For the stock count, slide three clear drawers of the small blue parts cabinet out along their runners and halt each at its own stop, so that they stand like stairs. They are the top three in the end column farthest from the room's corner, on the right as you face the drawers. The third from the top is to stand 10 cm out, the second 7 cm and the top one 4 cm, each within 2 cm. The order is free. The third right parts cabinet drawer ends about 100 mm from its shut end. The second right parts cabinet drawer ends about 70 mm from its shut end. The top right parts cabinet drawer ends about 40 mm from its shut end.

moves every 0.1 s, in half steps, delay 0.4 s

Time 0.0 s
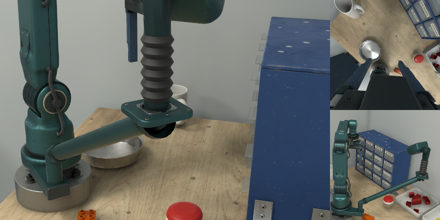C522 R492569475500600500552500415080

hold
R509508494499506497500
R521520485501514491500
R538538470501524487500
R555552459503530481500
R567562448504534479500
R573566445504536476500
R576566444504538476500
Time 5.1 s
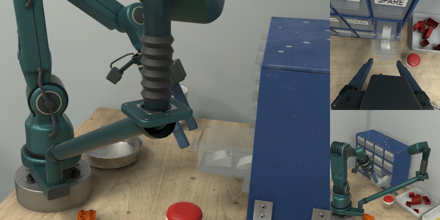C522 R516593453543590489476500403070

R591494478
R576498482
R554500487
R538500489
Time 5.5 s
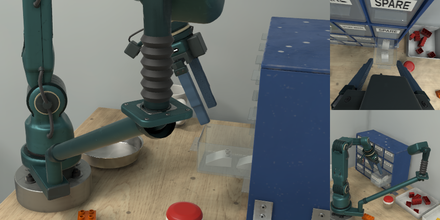C522 R528583451542590490477500403070

R520500494
hold
hold
hold
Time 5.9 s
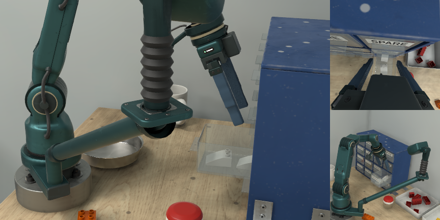C522 R540582448542590490477500403070

hold
R500500500500500500477
hold
hold
hold
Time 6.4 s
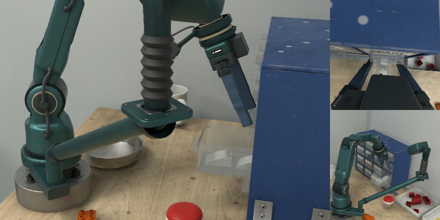C522 R541582447542590490476500403070

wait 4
R492500502
R477500506
R455500511
R431500518
R420500520
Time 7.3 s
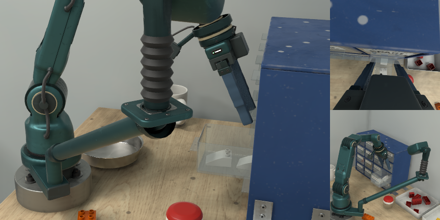C522 R541582447542590490476500403056

R420500520
R437500517
R457500511
R477500506502500501514
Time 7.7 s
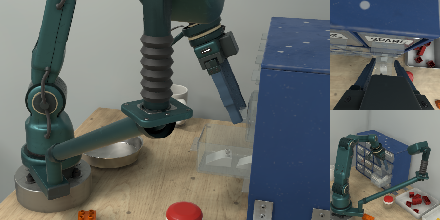C522 R534582449543590490476500403056

hold
hold
hold
hold
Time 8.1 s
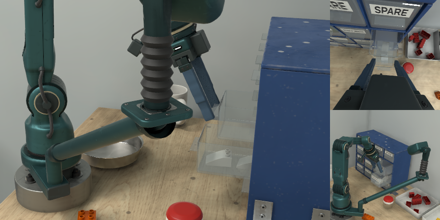C522 R524582451543590490476500403056

hold
R497474501
R494448501
R506416499
R523402494499498502500
